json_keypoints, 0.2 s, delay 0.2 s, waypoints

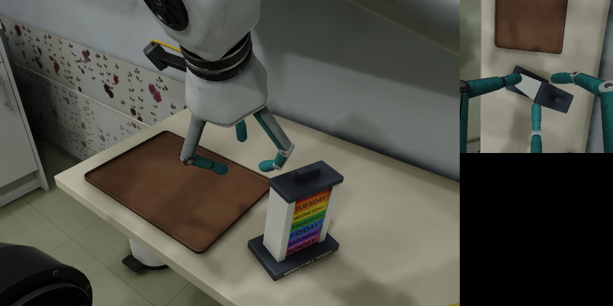R 419 -139 1051, 50 9 -86, 76 -52 38, 50, tips 0 -31 200, 27 16 200, -27 16 199. Camera 50 -319 1337, 72 39 -57, 50 -87 4
{"arm": {"points": [359.3, -150.4, 1154.1, 392.5, -120.9, 1037.3, 445.6, -157.3, 1063.9], "thumb": [0.0, -31.2, 199.8], "index": [27.1, 15.7, 199.6], "middle": [-27.1, 15.6, 199.3]}}

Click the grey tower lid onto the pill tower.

{"done": true}
